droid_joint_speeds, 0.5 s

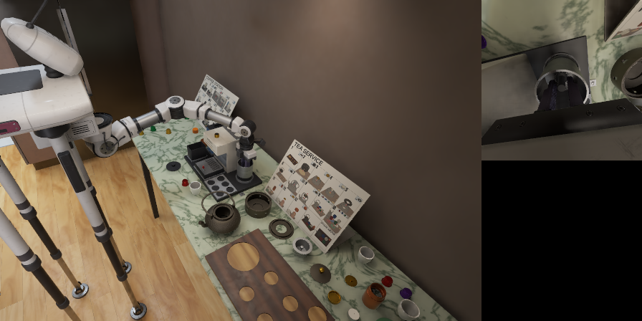R joints -12 100 99 72 78 84 -58, 815 -247 94, 0 0 -100, -1 -100 0, 21. Torso joints 669. Base. Camera 193 -1096 964, 45 64 -62, 84 -54 4

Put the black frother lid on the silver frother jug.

[0.00, 0.04, -0.04, -0.02, -0.04, 0.05, 0.03, 0.67, 0.000, 0.000, 0.000, 0.000]
